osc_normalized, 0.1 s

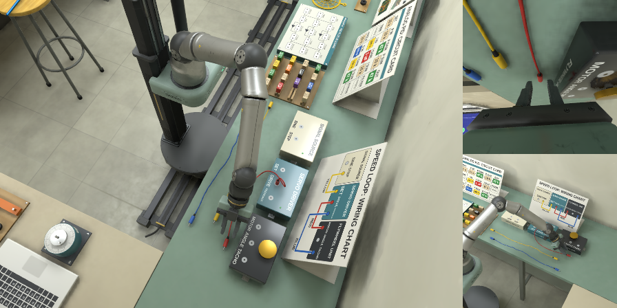R 479 -546 44, 5 -64 -76, 100 9 0, 31. Camera 601 -794 1198, -19 41 -90, 91 42 0

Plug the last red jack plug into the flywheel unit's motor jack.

[0.003, -0.031, -0.038, 0.000, 0.001, -0.007, 0.45]
